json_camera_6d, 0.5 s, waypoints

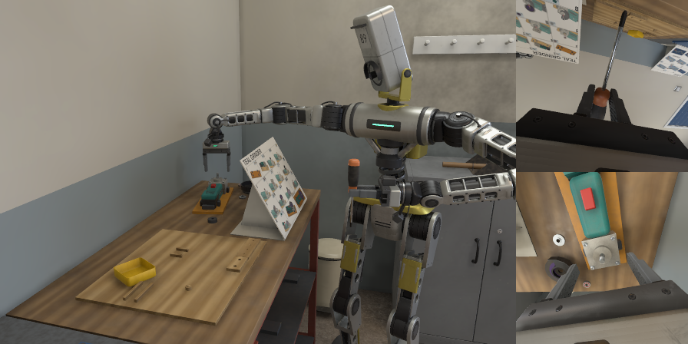R -177 -15 1783, 2 96 27, -100 0 8, 88. L 270 54 1163, -99 -4 16, -16 27 -95, 26. Base. Camera 584, -1 -96 -27
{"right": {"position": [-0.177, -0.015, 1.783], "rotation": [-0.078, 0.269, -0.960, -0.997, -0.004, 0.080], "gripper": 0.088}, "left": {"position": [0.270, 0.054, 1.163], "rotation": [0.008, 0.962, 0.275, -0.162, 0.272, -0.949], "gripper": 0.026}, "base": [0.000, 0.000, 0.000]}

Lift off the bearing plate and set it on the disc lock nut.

{"right": {"position": [-0.177, 0.025, 1.794], "rotation": [-0.087, 0.274, -0.958, -0.996, -0.012, 0.087], "gripper": 0.088}, "left": {"position": [0.270, 0.053, 1.163], "rotation": [0.008, 0.961, 0.275, -0.163, 0.272, -0.948], "gripper": 0.000}, "base": [0.000, 0.000, 0.000]}
